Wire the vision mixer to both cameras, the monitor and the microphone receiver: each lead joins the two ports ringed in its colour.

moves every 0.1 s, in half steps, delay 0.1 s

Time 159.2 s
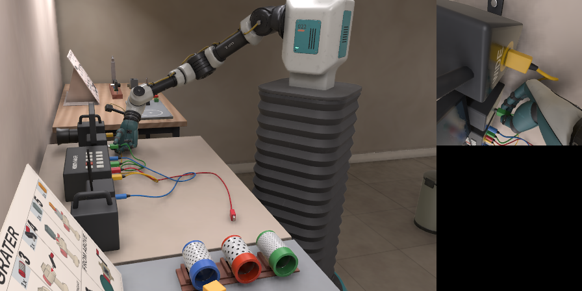C519 R411617584490506401493599507006t514528625i524550625m508549627r490543556l478542551e486551660

hold
R501498496
R508498500
R509500502
R505500503
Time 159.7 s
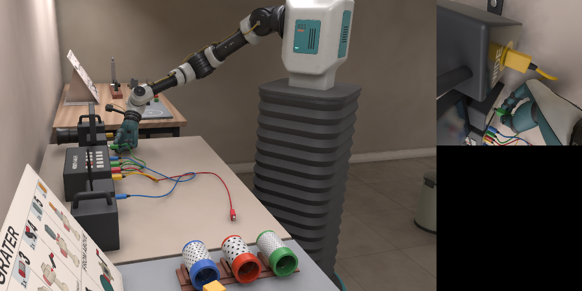C519 R412617584489506401492599507006t515528625i524550625m508549627r490543556l478542551e486551660

R502500501
R500500500
R496500499
R493500498
R491498497
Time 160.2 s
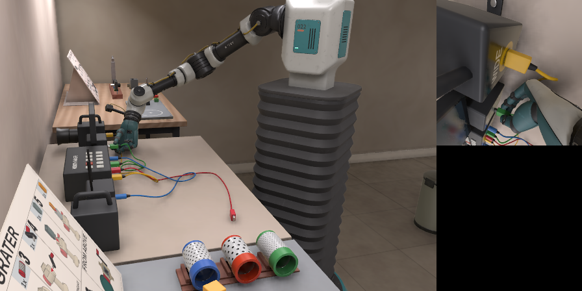C519 R412618584489506401492599507006t515528625i524550625m508549627r490543556l478542551e486551660

R491498497
hold
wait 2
R497498497
R499498498
R506498500
